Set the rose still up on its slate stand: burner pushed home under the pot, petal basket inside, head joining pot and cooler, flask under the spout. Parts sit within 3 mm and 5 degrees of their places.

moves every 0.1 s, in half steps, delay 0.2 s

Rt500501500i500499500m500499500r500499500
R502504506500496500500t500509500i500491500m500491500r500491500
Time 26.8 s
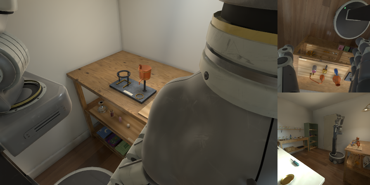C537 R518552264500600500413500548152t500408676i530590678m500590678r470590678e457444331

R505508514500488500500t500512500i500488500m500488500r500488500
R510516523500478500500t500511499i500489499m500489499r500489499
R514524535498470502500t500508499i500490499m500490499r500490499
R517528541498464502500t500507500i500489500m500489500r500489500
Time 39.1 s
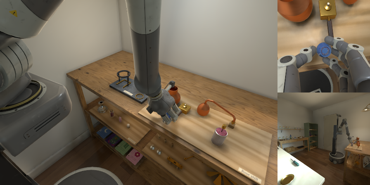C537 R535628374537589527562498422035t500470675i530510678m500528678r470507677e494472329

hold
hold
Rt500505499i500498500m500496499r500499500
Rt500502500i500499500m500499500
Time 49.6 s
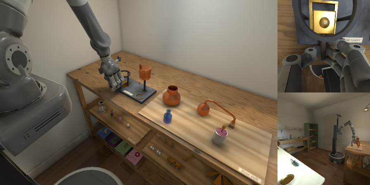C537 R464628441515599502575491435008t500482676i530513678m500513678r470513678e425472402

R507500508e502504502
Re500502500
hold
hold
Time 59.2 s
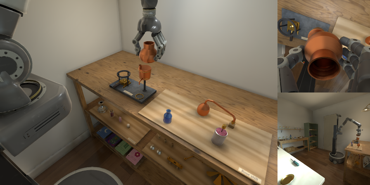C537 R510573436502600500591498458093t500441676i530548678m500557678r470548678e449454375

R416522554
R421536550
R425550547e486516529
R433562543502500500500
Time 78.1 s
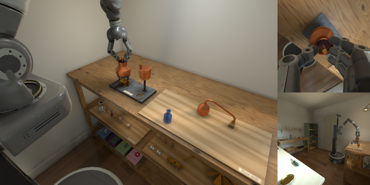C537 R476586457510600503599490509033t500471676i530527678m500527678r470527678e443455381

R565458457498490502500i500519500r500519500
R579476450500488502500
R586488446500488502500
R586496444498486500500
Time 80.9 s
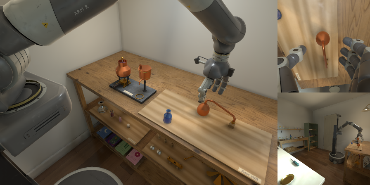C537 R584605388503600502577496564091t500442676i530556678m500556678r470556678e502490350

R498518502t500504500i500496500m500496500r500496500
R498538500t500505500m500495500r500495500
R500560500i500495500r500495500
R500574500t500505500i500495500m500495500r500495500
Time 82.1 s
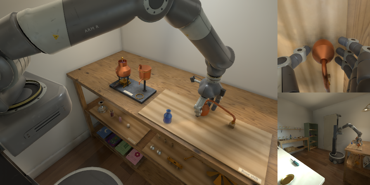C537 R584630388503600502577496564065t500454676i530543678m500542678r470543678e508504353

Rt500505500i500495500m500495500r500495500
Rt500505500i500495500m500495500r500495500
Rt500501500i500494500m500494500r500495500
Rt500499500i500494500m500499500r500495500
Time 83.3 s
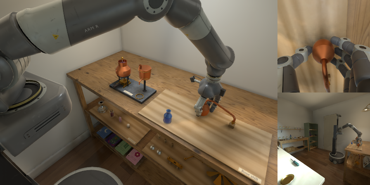C537 R584630388503600503577496564057t500457676i530524678m500538679r470525678e508504353

Ri500500499r500495500
Rt500501500i500498499m500499499r500500499
Rt500507499i500496499m500496499r500498499
Rt500513497i500493498m500493498r500496498
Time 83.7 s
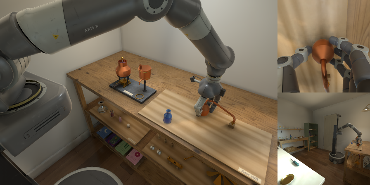C537 R584630388503600502577496564057t500457676i530521678m500537678r470522678e508504353

Rt500517496i500492497m500492498r500493498
Rt500515497
Ri500493498m500491499r500493498
Rr500493498
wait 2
R500482500500498500500
R500462498500498502500
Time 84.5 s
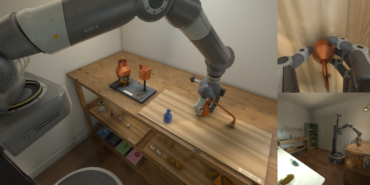C537 R584630388503600502577496564053t500459675i530519678m500536678r470522678e508504353

R500434498
R500414500
R500408500
R500418500
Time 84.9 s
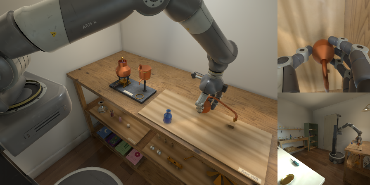C537 R584619388503600503576496565053t500459675i530519678m500536678r470522678e505496352

R500440500
R500464500
R500482500
hold
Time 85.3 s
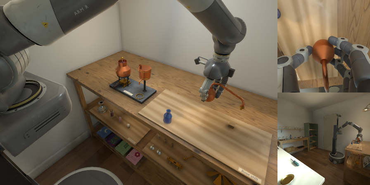C537 R584604388503600503576496565053t500459675i530519678m500536678r470522678e502489351

hold
hold
R485494509
R467484520
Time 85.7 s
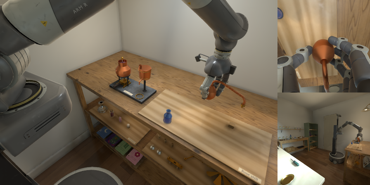C537 R584602388502600503576497565053t500459675i530519678m500536678r470522678e502488351

R446472536e470456506
R429466547e461444511
R419464554e453442517
R418464554e451446517
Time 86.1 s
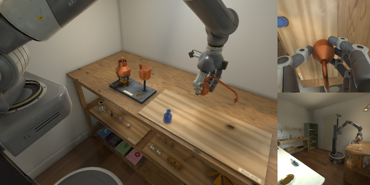C537 R573597395503600503576496565053t500459675i530519678m500536678r470522678e495479352

R418466554500498500500
R417468552
R416470554
R416472556
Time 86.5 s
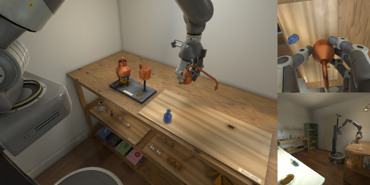C537 R555590407503600503576495565053t500459675i530519678m500536678r470522678e484468356

R416474554
R416474554
R416474556
R416476556498500500500
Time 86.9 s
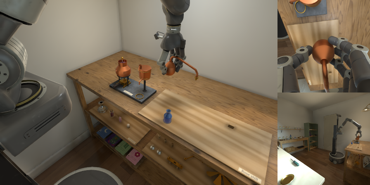C537 R536584419503600503576495565053t500459675i530519678m500536678r470522678e473460360

R416478554
R416476554500498500500
R416476554
R416476556e467488510
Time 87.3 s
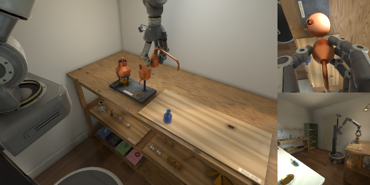C537 R517579431504600502575495565053t500459675i530519678m500536678r470522678e463455364

R416476556500500500500
R416476554
R416476554
R416478556
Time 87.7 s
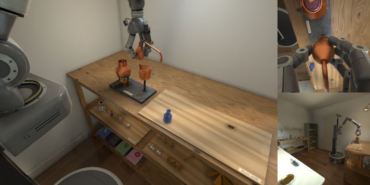C537 R500574442504600503575495566053t500459675i530519678m500536678r470522678e457453366

R418486554500498500500
R423502549
R450534532
R479558513
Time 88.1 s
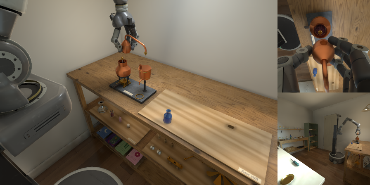C537 R479571455504600503575495566053t500459675i530519678m500536678r470522678e449453372

R496554504
R500536500
R500518498
hold
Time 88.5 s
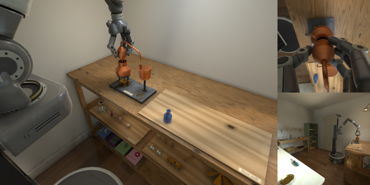C537 R477582457504600502575495566053t500459675i530519678m500536678r470522678e450457378

hold
hold
R500504500
R500512500502500500500
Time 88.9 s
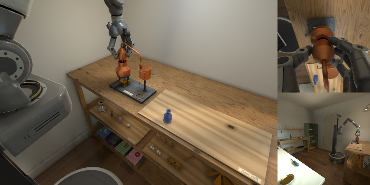C537 R477583457504600503575495566053t500459675i530519678m500536678r470522678e450457378

R502516498i500494498m500490497
R502514498
R500514500
R498514500
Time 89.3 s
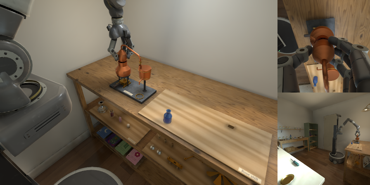C537 R477586457504600504575495566053t500459675i530519678m500536678r470522678e451458379

R500512500
R500510500
hold
hold
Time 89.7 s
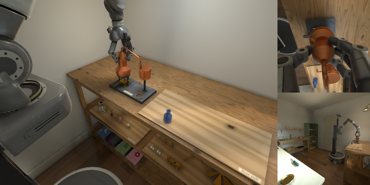C537 R477589457504600503575495566053t500459675i530519678m500536678r470522678e452459380

R500502498t500511498i500496499m500493499r500495499
Rt500504500i500499500m500498500r500498500
Rt500499500i500501500m500501500r500501500
Rt500498500i500502500m500502500r500502500
Rt500497500i500503500m500503500r500503500
Rt500496500i500504500m500504500r500504500
R500500500t500487500i500516500m500511500r500517500
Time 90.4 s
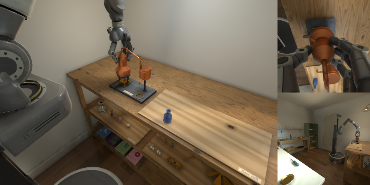C537 R477589457504600503575495566057t500458676i530521678m500538678r470524678e452459380

Ri500529499m500511500r500524500
Rt500493500i500525500m500507500r500520500
Rt500499500i500514500
Rt500503500
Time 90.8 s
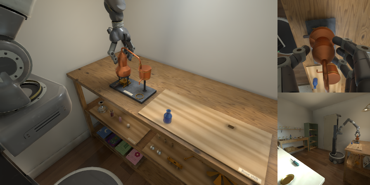C537 R477589457504600503575495566077t500447676i530541678m500548678r470541678e452459380

hold
Rt500502500
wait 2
R500480500t500502500i500499500m500499500r500499500
R500458500t500507500i500497500m500497500r500497500
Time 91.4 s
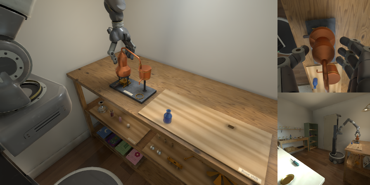C537 R477589457504600503575495566077t500449676i530549678m500549678r470548678e452459380

R500434500t500502500i500499500m500499500r500499500
R502422496500502500500t500508500i500495500m500495500r500495500
R505418486500506500500t500499500i500499500m500499500r500499500
R512426471502512502500
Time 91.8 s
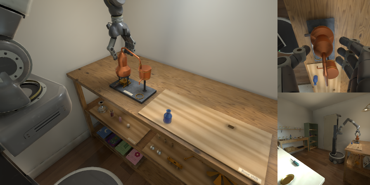C537 R477581457504600504575494566071t500452676i530547678m500547678r470546678e450456377

R522454446504522506500r500501500
R533486426507532508500r500501500
R538504417509536507500
R539510419508536505500
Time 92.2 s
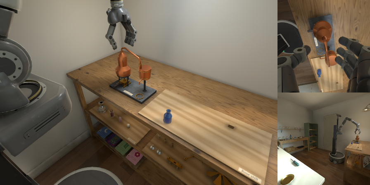C537 R479566450503600506581494558070t500453676i530546678m500546678r470545678e445448366

R539516421508536505500
R541522425508536505500
R543528427510534503500
R543532429510534501500
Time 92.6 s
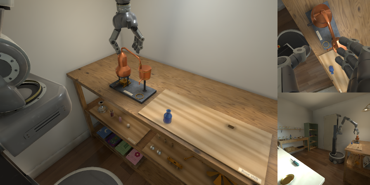C537 R489568430501599513595495530071t500452676i530546678m500546678r470545678e444443353

R543534431510536501500
R545536431510536501500e516498475
R545540431510536499500
R545542433510536499500
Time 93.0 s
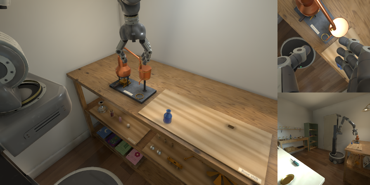C537 R499576415504598520600496502071t500452676i530546678m500546678r470545678e446442347

R546542435510534497500
R546542437510534497500
R546544439510536497500
R548548441510536495500
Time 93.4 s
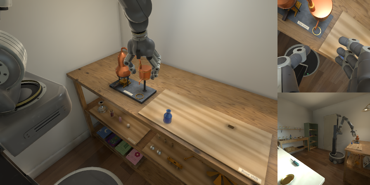C537 R509585400511596526597496475071t500452676i530546678m500546678r470545678e452443344

R546548445510534493500
R544548447510534493500
R547550449510536493500
R549552451508536493500
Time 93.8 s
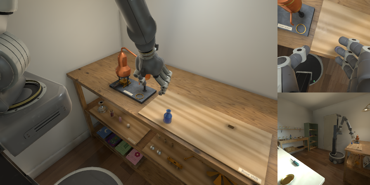C537 R520596387521593529586496449071t500452676i530546678m500546678r470545678e464448336

R547548457508532493500
R542544463508528493500
R530534474506522494500
R521522485504514496500
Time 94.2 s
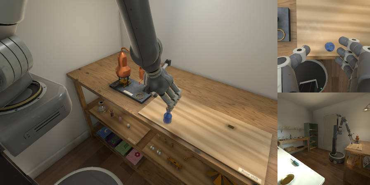C537 R530606377531591527572497430071t500452676i530546678m500546678r470545678e476455326

R510510495
R502502500502502498500
R500500500
hold
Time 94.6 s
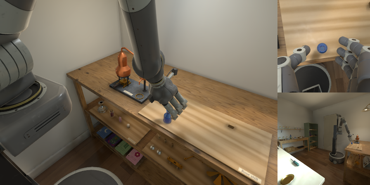C537 R535611373537589526563497422071t500452676i530546678m500546678r470545678e484462317

R500502502t500503500i500496500m500497500r500497500
R500516502t500505500i500495500m500495500r500495500
R498536502i500495500
R498558502t500505500i500495500m500495500r500495500
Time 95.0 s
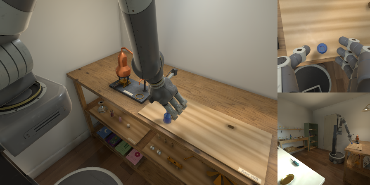C537 R535612373537589526563497422069t500453676i530545678m500545678r470545678e485463316

R500568500t500505500i500495500m500495500r500495500
R500558500t500505500i500495500m500495500r500495500
R500538500t500505500i500494500m500495500r500495500
R498518500t500505500i500494500m500495500r500495500
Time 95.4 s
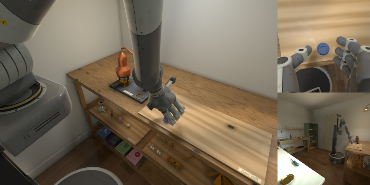C537 R535625373537589527563497422058t500458676i530539678m500539678r470539678e496476313

R498506500t500505500i500494500m500495500r500495500
Rt500505500i500494500m500495500r500495500
Rt500505500i500494500m500495500r500495500
Rt500505500i500494500m500495500r500495500
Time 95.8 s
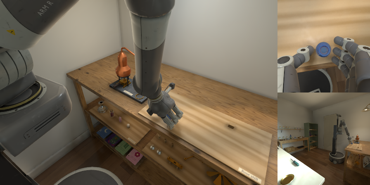C537 R535628373537589527563497422047t500463676i530532678m500533678r470533678e498478312

Rt500505500i500494500m500495500r500495500
Rt500505500i500494500m500495500r500495500
Rt500501500i500494500m500499500r500495500
Rt500499500i500494500r500495500
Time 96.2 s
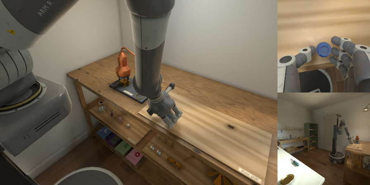C537 R535628373537589527563497422037t500468676i530525678m500528678r470527678e498478312

Ri500494500r500495500
Ri500494500r500495500
Ri500494500r500495500
Ri500494500r500495500
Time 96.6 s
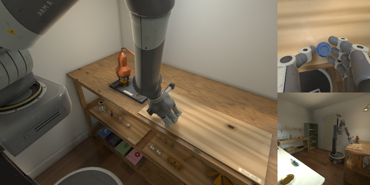C537 R535628373537589527563497422038t500467676i530518678m500528678r470521678e498478312

Ri500494500r500495500
Ri500494500r500495500
Ri500494500r500495500
Rr500495500
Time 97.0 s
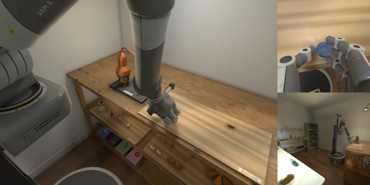C537 R535628373537589527563497422038t500467676i530512679m500528678r470516678e498478312

Rr500495500
Ri500497499r500495500
Rt500504499i500496498m500498499r500499499
Rt500508498i500494497m500496499r500499498
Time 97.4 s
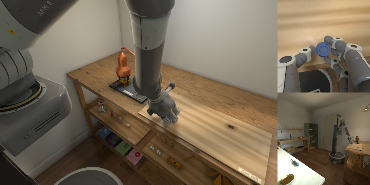C537 R535628373537589527563497422038t500467676i530509679m500528678r470510678e497478312

Rt500511497i500492497m500494499r500498498
Rt500509497i500494497m500496499r500499499
Rt500507498i500495498
Ri500495498
